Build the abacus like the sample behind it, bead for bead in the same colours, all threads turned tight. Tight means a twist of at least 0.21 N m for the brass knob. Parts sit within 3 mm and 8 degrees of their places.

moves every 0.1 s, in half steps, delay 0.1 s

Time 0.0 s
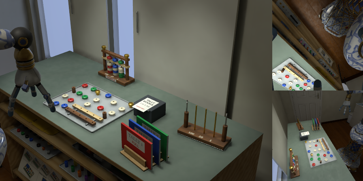C529 R402669539500600499406501535142t500418647i571541647m429541647e326606510

hold
R500494500
R500480500e500482500
R500464500e500464500
R500452500e500454500
R500450500e500456500
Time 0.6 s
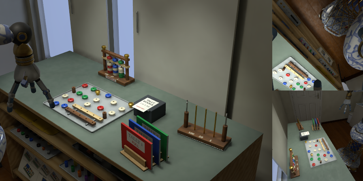C529 R402664538500600499407501536142t500418647i571541647m429541647e326603510

R500456500e500456500
R500470500e500460500
hold
hold
hold
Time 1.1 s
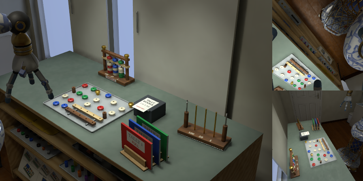C529 R402656538500600499407501535142t500418647i571541647m429541647e326593510

hold
hold
B501499498
B505496489
B512489474
B519482457
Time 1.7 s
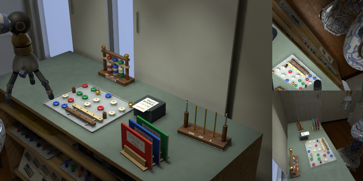C529 R403656537501600499407501537142t500418647i571541647m429541647e326593511

B525476444
B529472434
B532469428
B532468426
B531470430
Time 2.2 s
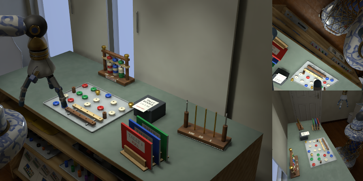C529 R421656526500600499419501559142t500418647i571541647m429541647e340593519

B527473437
B523478449
B516485464
B509492481
R497498501
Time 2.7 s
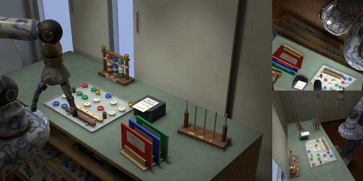C529 R431656516500600499430500571142t500418647i571541647m429541647e350593522

hold
hold
hold
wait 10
R503500504
R514496517t500506500i495497500m505497500
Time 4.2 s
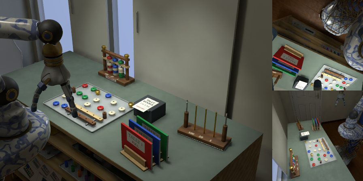C529 R431656516500600499430501571142t500418647i571541647m429541647e350593522

R527496533500498500500t500512500i490494500m510494500
R544508558t500511500i490494500m510494500
R553524579500496500500t500509499i491495499m509495499
R547534601500494500500t500506500i491495500m509495500
R537538616500494500500t500505500i490495500m510495500
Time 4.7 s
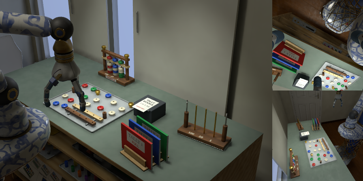C529 R440659530500600499428501570119t500432647i558534647m442534647e361588529

R523540624501494498500t500506500i490494500m510494500
R510540628503492499500t500507500i490494500m510494500
R500542630503490499500t500508500i490494500m510494500
R493542626503490499500t500508500i490494500m510494500
R487542628503492499500t500508500i490494500m510494500
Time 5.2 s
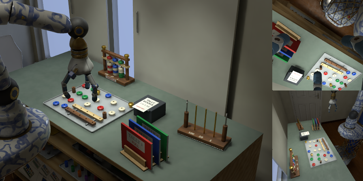C529 R445669562500600498423501564090t500442647i544525647m456525647e371584542

R485542628503492499500t500508500i490494500m510494500
R481544626503490499500t500509500i495497500m505497500
R478544624503488499500t500510500i495497500m505497500
R476544624502490501500t500512500i496498500m504498500
R476546624502490501500t500501500i498499500m502499500
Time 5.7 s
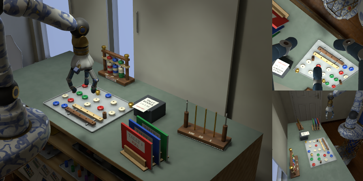C529 R441681595500600499418501557065t500456647i533519647m467519647e377582562

R473548624503490499500t500508498i487492496m513492496
R471548623503488499500t500503500i499499500m501499500
R471546621503488499500t500505500
R471548623503490499500t500502501
R470550622503490499500
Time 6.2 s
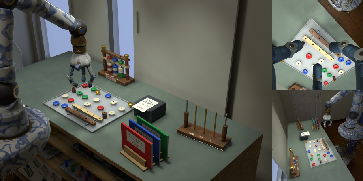C529 R434693626500600498413501549053t500463646i529516646m471516647e379587588

R470550622504490500500i501501500m499501500e497542594
R469550620504490502500
R469552620502490501500
R470554622503490499500
R471552621503490499500
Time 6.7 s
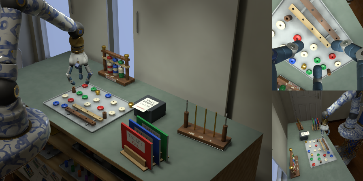C529 R427705654500600499409500542055t500464647i531518647m469518647e379597607

R469552620503492499500
R469554620504492500500e495578575
R468556621504492502500
R470556618502492501500
R475556605
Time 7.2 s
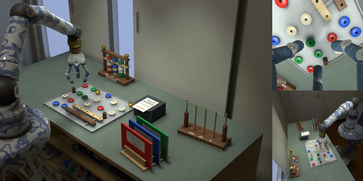C529 R419719685500600499406500535055t500464647i531518647m469518647e379617627

R478558586503496499500
R486554554
R495546527
R500526509
hold
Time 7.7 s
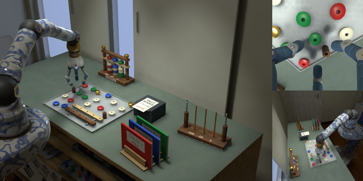C529 R415733704500600499405500532055t500464647i531518647m469518647e381637638

hold
hold
hold
R503516499t500503500i497498500m503498500
R505534498t500504499i496497499m505497499
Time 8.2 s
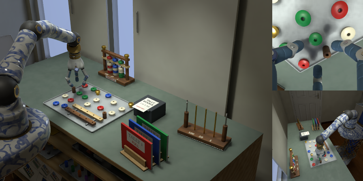C529 R415735704500600500405500532055t500464647i531518647m469518647e381637638

R507550499t500512496i486492495m514492495
R509554500t500503499i497498499m503498499
R507548499t500508498i490494497m510494497
R503536499t500496502i506503502m494503502
R500520500t500496502i505503502m495503502
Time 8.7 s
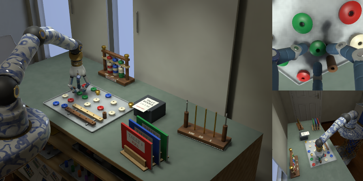C529 R417747704500600499405500532033t500474645i521512644m479512644e384645640

Re492506502
hold
hold
hold
R500504500
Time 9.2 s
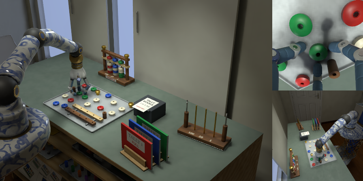C529 R416749704500600500405500532046t500469647i527515646m473515646e383646641

R500508500
R500510500
R501508498
R500500500
hold
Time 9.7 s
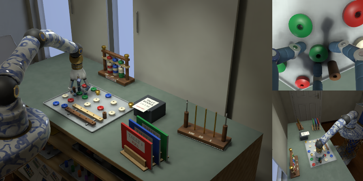C529 R416750704500600500405500532046t500469647i527515646m473515646e383647641

Rm499501500
hold
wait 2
R499498497t500504500i497498500m503498500
R499498497502500501500t500505500i496498500m504498500
R499498497t500505500m504498500
